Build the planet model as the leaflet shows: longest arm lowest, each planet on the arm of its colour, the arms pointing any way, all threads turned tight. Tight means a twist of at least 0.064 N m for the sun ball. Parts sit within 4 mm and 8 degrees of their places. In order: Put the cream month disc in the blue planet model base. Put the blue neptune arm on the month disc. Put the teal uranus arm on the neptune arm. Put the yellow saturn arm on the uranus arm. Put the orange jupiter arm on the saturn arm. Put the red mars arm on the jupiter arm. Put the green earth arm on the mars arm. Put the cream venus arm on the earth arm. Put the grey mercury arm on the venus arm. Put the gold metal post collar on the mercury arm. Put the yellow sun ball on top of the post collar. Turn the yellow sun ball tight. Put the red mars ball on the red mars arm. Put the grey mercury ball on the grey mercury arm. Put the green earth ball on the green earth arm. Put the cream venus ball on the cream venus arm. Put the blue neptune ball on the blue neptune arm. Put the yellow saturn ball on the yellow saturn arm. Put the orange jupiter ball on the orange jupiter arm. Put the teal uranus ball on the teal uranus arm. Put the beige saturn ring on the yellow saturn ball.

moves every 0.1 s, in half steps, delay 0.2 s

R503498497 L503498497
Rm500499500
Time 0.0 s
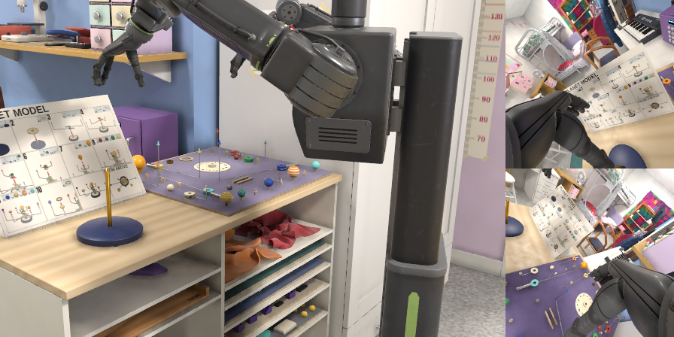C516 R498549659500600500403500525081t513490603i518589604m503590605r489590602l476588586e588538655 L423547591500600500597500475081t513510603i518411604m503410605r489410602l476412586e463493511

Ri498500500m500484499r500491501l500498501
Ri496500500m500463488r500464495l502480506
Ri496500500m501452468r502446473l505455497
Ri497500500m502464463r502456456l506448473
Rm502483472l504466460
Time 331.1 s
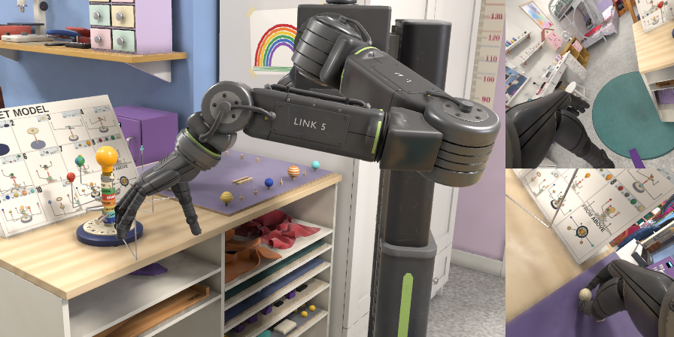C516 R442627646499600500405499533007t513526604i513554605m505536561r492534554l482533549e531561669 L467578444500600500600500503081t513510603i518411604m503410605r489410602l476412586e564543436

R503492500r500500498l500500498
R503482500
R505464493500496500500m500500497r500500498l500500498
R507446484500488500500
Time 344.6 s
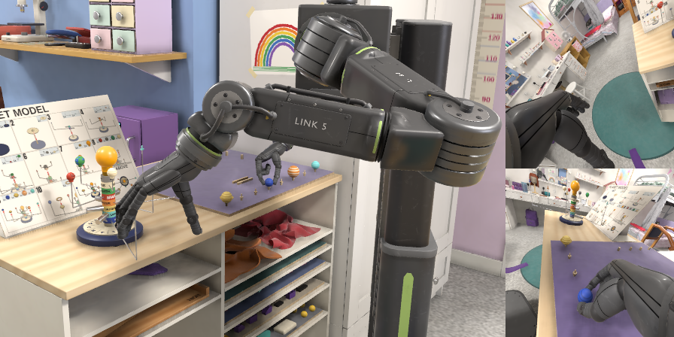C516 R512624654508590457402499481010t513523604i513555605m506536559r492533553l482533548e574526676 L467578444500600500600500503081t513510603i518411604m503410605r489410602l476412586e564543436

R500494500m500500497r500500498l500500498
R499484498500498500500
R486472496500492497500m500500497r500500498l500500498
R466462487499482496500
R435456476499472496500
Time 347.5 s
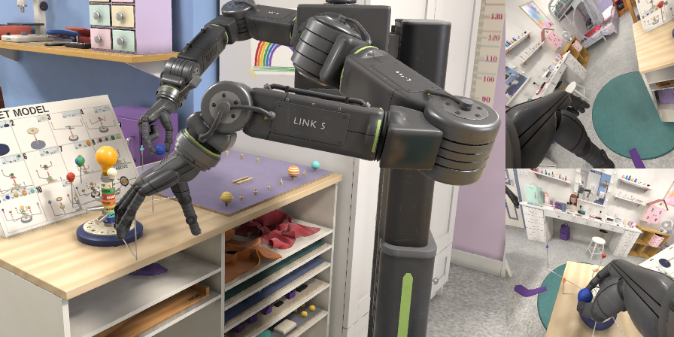C516 R446581568523590463414500448011t513523604i513555605m506538552r491536547l482535543e491512660 L467578444500600500600500503081t513510603i518411604m503410605r489410602l476412586e564542436

R478510359497508500500e431542390
R484512359498510501500e440544386 Le499498498
R489516360498512501500e449548381
R496516368498512501500e460548387 Le498506501
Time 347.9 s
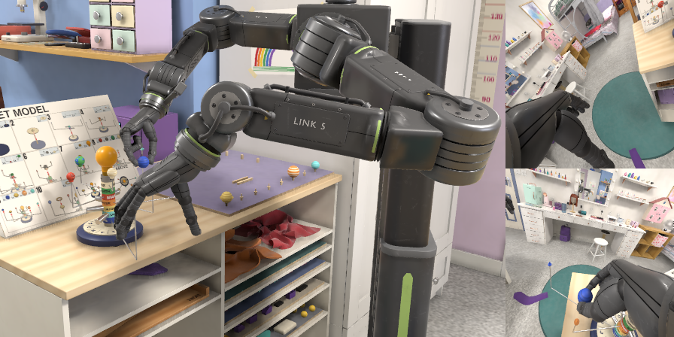C516 R441582545523590462414501450011t513523604i513555605m506538552r491536547l482535543e477517643 L467578444500600500600500504081t513510603i518411604m503410605r489410602l476412586e565542436

R499516383498510501500
R501514408500508503500
R500510435
R501506460498506501500
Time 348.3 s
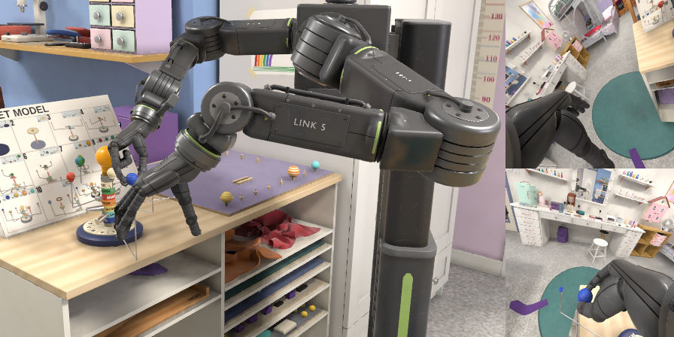C516 R440584524521590461411501454011t513524604i513555605m506538552r491536547l482535543e470523625 L467578444500600500600500504081t513510603i518411604m503410605r489410602l476412586e565542436

hold
hold
R503500500
hold
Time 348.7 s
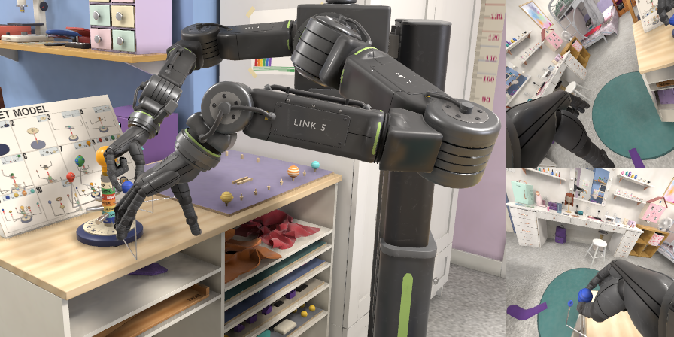C516 R440586517519590460410500456011t513524604i513555605m506538552r491536547l482535543e468527617 L467578444500600500600500503081t513510603i518411604m503410605r489410602l476412586e565543436

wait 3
R503498503
R504498505
hold
hold
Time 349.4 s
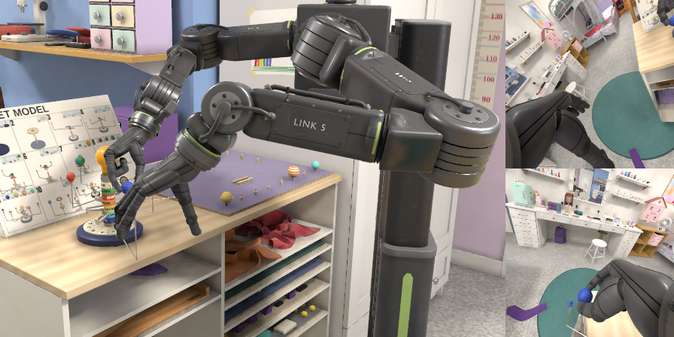C516 R440586517519590460410500457011t513524604i513555605m506538552r491536547l482535543e468528616 L467578444500600500600500503081t513510603i518411604m503410605r489410602l476412586e565543436

hold
hold
Re505534506
Re515578511
Re526616509
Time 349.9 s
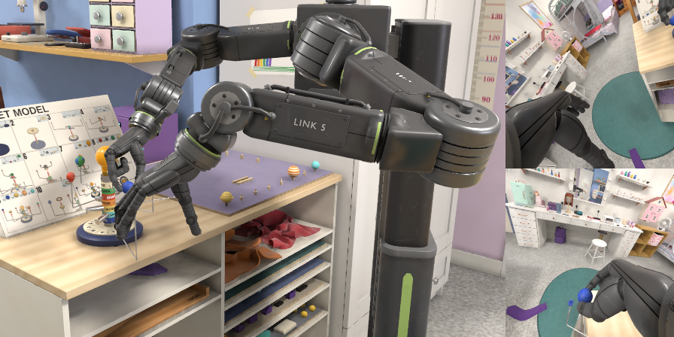C516 R440586517519590460410500457011t513524604i513555605m506538552r491536547l482535543e469528617 L467578444500600500600500503081t513510603i518411604m503410605r489410602l476412586e565543436

R503498503e537632503
Re546634490
Re554632478
Re561626464
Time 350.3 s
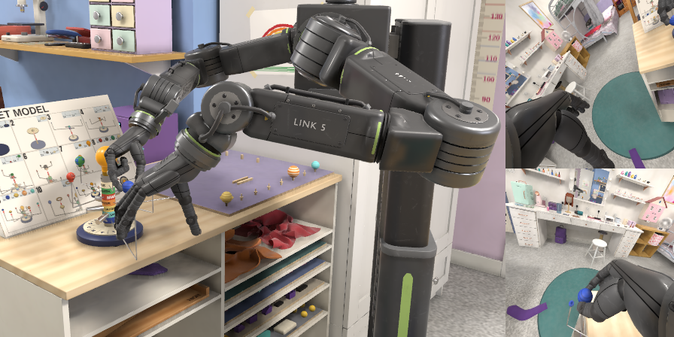C516 R441585517519590460410500456011t513524604i513555605m506538552r491536547l482535543e472542618 L467578444500600500600500503081t513510603i518411604m503410605r489410602l476412586e565543436

Re567620449
Re569606439
R500502503e554574449
Re533540467
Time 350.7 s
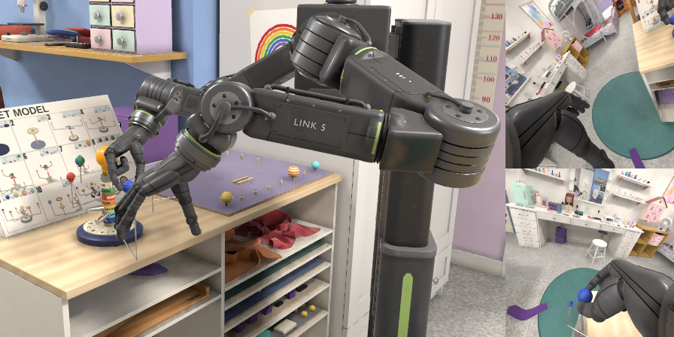C516 R440585517519590460410500456011t513524604i513555605m506538552r491536547l482535543e481563614 L467578444500600500600500504081t513510603i518411604m503410605r489410602l476412586e565543436

hold
hold
hold
hold
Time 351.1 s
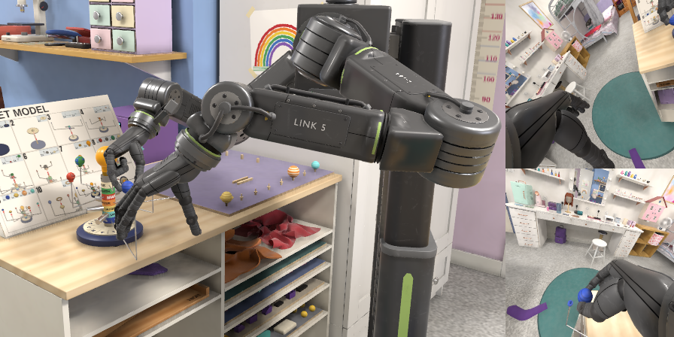C516 R440586517519590460410500456011t513524604i513555605m506538552r491536547l482535543e488572608 L467578444500600500600500503081t513510603i518411604m503410605r489410602l476412586e564543436

R509498498500500503500
R512500493e494494502
R520500486500500506500e493492504
R524502482500500506500e491490502
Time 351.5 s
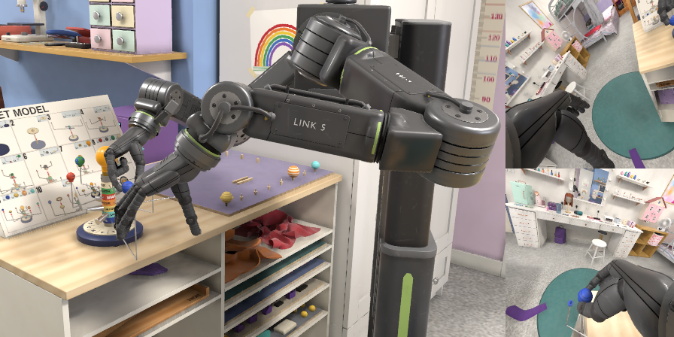C516 R441586517519590460410499456011t513524604i513555605m506538552r491536547l482535543e488572608 L467578444500600500600500503081t513510603i518411604m503410605r489410602l476412586e564543436

R523502484500500506500e493492501
R518502487e491492502
Re493492501
R506498498
